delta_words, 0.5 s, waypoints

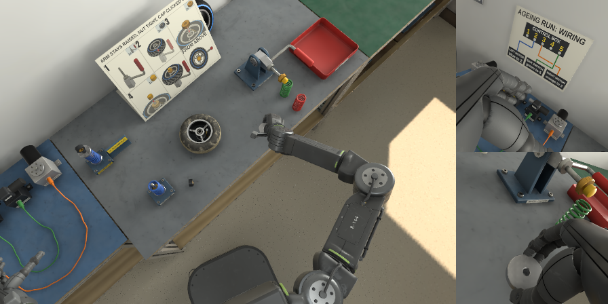R 130 1065 422, -20 98 5, 22 0 98, 37, tips 12 13 104, 21 63 106, 5 63 105, -8 34 48, -18 34 43. L -471 707 -26, -6 54 84, 99 -5 10, 81, tips 13 10 103, 18 -89 104, 3 -89 105, -11 -90 102, -24 -88 86. Base. Camera 1125, -1 96 29, 100 1 0

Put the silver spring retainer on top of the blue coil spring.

R left 64 up 29 near 39 ccw 8 close 15t502516497i498492498m500492498r500500500l500501500 L right 0 tipaway 0 B500500500
